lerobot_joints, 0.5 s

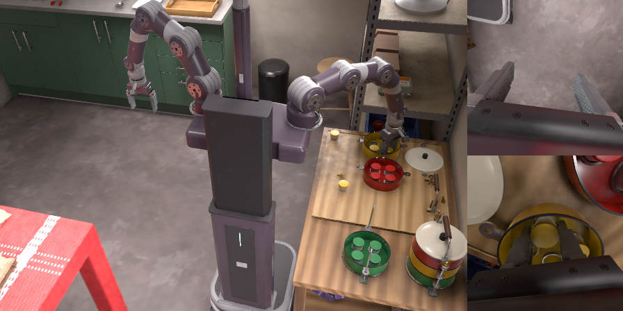R joints 48 81 7 67 0 25 -93, 373 -534 44, 1 -1 -100, -71 71 -1, 41. L joints 72 24 28 103 0 26 -72, 174 528 267, 0 0 -100, 0 100 0, 94. Torso joints 880. Base. Camera -1248 -347 1396, 71 24 -67, 27 -96 -5
{"right_j1.pos": 47.9, "right_j2.pos": 80.9, "right_j3.pos": 7.4, "right_j4.pos": 66.6, "right_j5.pos": 0.2, "right_j6.pos": 24.5, "right_j7.pos": -93.1, "right_grip.pos": 44, "left_j1.pos": 71.6, "left_j2.pos": 23.9, "left_j3.pos": 27.8, "left_j4.pos": 102.9, "left_j5.pos": 0.0, "left_j6.pos": 25.5, "left_j7.pos": -71.6, "left_grip.pos": 100, "t1.pos": 880.0, "forward.pos": 0.0, "left.pos": 0.0, "turn_left.pos": 0.0}

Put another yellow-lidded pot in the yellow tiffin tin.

{"right_j1.pos": 47.8, "right_j2.pos": 81.0, "right_j3.pos": 7.4, "right_j4.pos": 66.4, "right_j5.pos": 0.1, "right_j6.pos": 24.4, "right_j7.pos": -93.0, "right_grip.pos": 59, "left_j1.pos": 71.6, "left_j2.pos": 23.9, "left_j3.pos": 27.8, "left_j4.pos": 102.9, "left_j5.pos": -0.1, "left_j6.pos": 25.5, "left_j7.pos": -71.6, "left_grip.pos": 100, "t1.pos": 880.1, "forward.pos": -0.1, "left.pos": 0.2, "turn_left.pos": 0.0}
